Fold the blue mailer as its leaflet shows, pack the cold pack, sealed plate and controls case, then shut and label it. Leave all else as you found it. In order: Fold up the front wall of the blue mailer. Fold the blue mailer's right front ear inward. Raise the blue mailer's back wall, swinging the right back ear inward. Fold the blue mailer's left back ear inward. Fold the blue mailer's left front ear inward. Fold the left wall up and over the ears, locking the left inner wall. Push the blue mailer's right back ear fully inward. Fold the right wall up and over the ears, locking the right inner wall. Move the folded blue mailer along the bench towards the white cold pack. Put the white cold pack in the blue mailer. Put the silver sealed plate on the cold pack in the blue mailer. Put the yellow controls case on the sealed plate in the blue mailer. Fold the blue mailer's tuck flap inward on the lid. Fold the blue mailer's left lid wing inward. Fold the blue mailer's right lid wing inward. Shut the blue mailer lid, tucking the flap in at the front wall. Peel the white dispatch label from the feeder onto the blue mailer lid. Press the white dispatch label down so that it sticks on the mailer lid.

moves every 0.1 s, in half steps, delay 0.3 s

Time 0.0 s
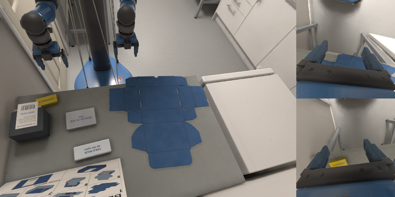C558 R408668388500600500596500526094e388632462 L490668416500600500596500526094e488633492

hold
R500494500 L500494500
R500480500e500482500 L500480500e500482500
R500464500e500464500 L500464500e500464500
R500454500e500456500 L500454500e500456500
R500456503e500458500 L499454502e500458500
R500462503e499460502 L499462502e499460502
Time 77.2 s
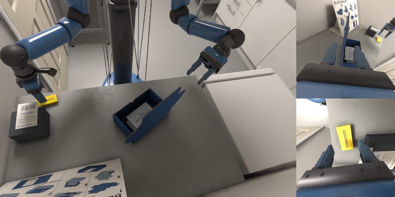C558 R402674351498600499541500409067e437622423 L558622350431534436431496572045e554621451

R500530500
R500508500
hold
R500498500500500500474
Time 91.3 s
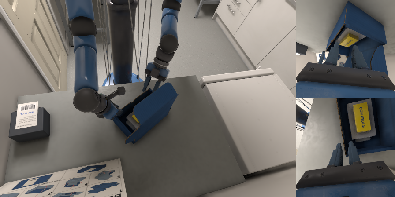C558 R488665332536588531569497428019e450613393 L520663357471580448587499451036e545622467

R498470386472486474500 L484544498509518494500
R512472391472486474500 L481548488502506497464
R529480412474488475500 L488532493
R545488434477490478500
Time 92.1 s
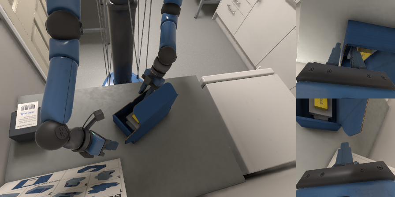C558 R493654289564576510570447451000e449585359 L516675360466588468568500427015e544622458

R537504538 L500500500
R502502547501500498500
R471502551504502495500
R465504556502504491500
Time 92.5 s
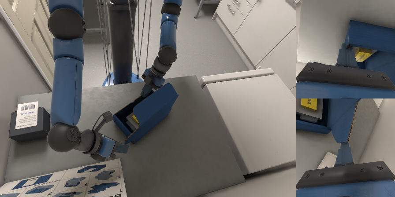C558 R502654291567574507568442456000e451590363 L516675360466588468568500427003e544622458

R476506562498508486500
R495506569493512482500
R515506576489516482500
R537504570482520481500
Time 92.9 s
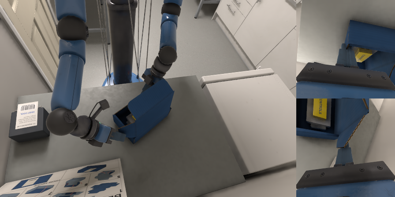C558 R496654301571571506565439454000e448601374 L516675360466588468568500427003e544622458

R553502555476524482500
R568500533475524484500
R572500514475522486500
R567500498478516489500
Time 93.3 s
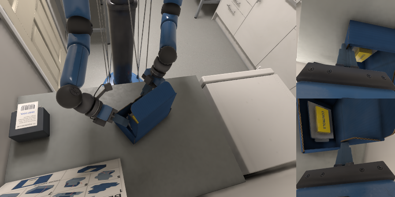C558 R502655317579559485547425454000e445618405 L516675360466588468568500427003e544622458

R556500482483512492500
R547500468
R539500464
R527498470
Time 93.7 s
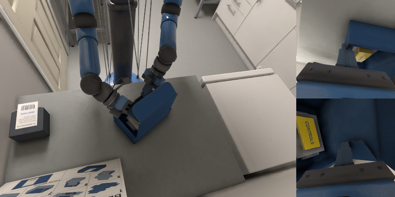C558 R515655318581549468536415461000e446620414 L516675360466588468569500427003e544622458

R516498482498500499500
R507496490
hold
hold
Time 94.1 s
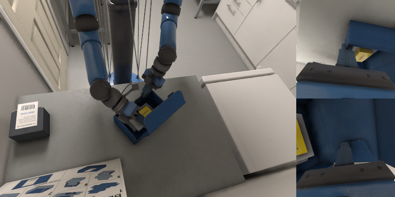C558 R522655311581548465535414462000e450619408 L516675360467588467569499428003e544622458

R501498498
R494498508500500500540 L499502502502504501517
R463494540503502502540
R432492574505502506540 L502494504
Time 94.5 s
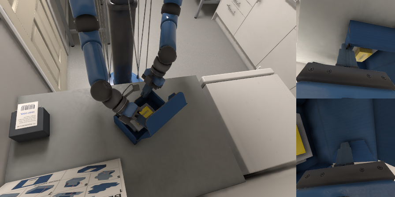C558 R522655311581548465534414462000e450618407 L516675360467588467569499428003e544622458

R420490590507502508540 L512470514502500501500
R425486586507502508540 L526446519502496501481
R448480566507504508536 L537448520503492502500
R473470542507506508500 L548464516505486504500
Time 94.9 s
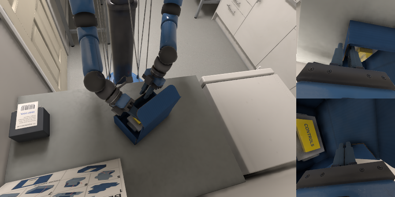C558 R510653324578552465537417459020e445622422 L517672361466588468569500428020e544622459

R496450522510508510500 L563478513509478504500
R516428509512510514500 L575488507512474507500
R528408503515514516500 L580496493511478506500
R534400501517516518500 L576500475508484503500
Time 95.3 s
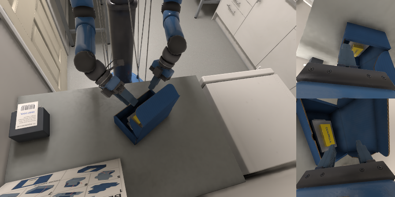C558 R503648334574557465539421454056e442622431 L525664364467589467575503434000e545622462

R538408496517514518500 L571502459504490501500
R541426488517510518500 L566504449503496500500
R552456471517504518500 L562506444
R562484454518500519500 L560506440
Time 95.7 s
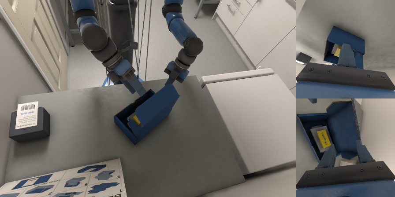C558 R510626335561571465544433440056e447621420 L544663360468590469584511446000e547622456

R572502441522496521500 L559506442
R569514445522494521500 L554504448
R526536485513496512500 L533502470
R477552528 L506500485
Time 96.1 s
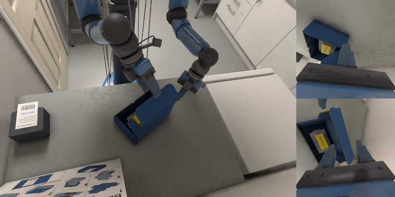C558 R521620327551582474550447432056e457617404 L556664349468590470584511447000e550620445

R447550553 L478504473
R444542558 L458510453
R447546553 L454514438
R454554545 L457516435
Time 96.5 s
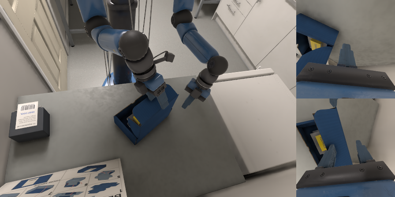C558 R524629326544588482556457429056e463612396 L562666342468590470584512447000e554617436

R461560538 L453520439
R468562533 L445520451
R473558530 L435520466
R480558523 L430520480
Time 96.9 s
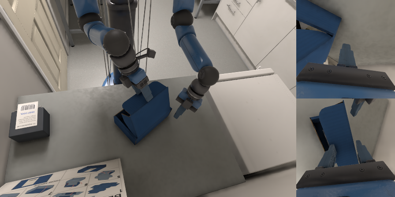C558 R513639337545588481556457429056e453619411 L551669329469590470584511447000e553613426

R496548505 L441518488
R511532488 L462514491
R521524488 L468514496
R523524490
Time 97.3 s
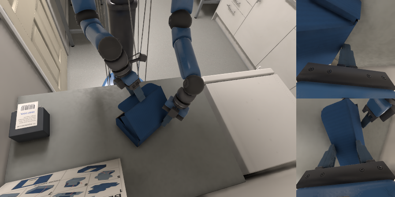C558 R507650343545587480555456429055e447621422 L538673322470590469584509447000e549610418

hold
hold
R507510498 L487506498
R499496502507492500526 L497500498
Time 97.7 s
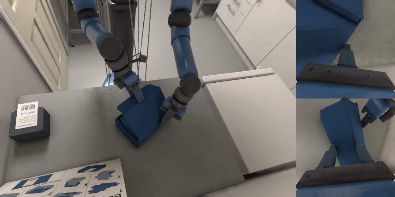C558 R507650342544587477554455429054e447621423 L537673322472591468584508447000e548610418

R509494492507492500500 L500502493502498507500
R520494480504494501500 L499504492
R524494478 L492506494500498503500
R526496479 L486508495
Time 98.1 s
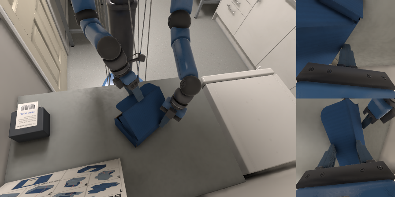C558 R507650342544587480555456429056e446622423 L537673321470590470584510446000e548610418

R523506482 L485510496
R518520486506496502476
R516530489
R512538494
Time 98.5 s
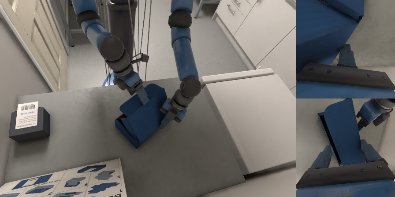C558 R510646339545587479555455430079e449621417 L537674320470590469585510448000e549608416

R508546499
R506550502
R509546502
hold
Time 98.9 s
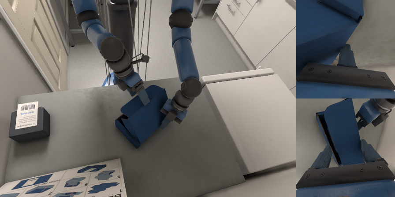C558 R510647338546586477555452431077e449621418 L537674319470590469584510447000e549608415

hold
hold
hold
hold
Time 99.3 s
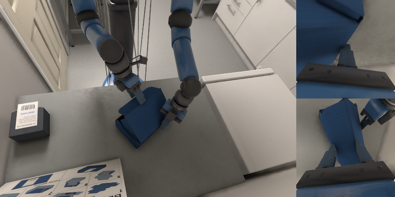C558 R509650339544587478555454430054e448621420 L538674319471590468585509448000e549608415

R506502499496494489500 L490504500
R496480502484492478526 L497500498
R505474494481492476500 L499500494500498503500
R515470484478496476500 L499500494499496502500
R520474480485498484500 L494504498
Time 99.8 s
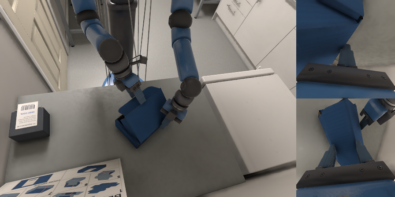C558 R508649340547585476554451432055e447622422 L537674319470590469584510447000e549608416

R521480478493500492500 L494504498
R516490485498500496500 L497504498
hold
R502500497
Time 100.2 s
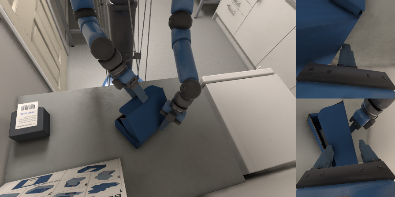C558 R510644337561572467547434441078e444622427 L536674318469590469585511449000e548608415

hold
hold
R504504495510500510500
R507506490520500523500
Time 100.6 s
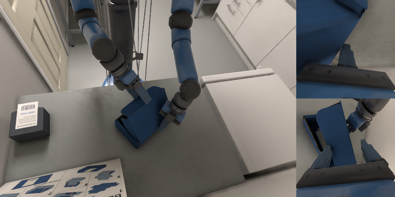C558 R513642335562571467546433442080e445622425 L536675318469590469585512449000e548607414

R508510489527498528500 L498502499
R507512490527500528476
R506512495527500528500
R505512496525500524500
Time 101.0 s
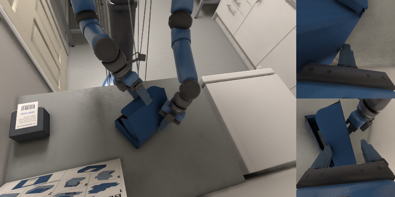C558 R513643334556578472551441437080e448621419 L536675318469590469585512449000e548607414

R502506497515500514500
hold
hold
R499502502
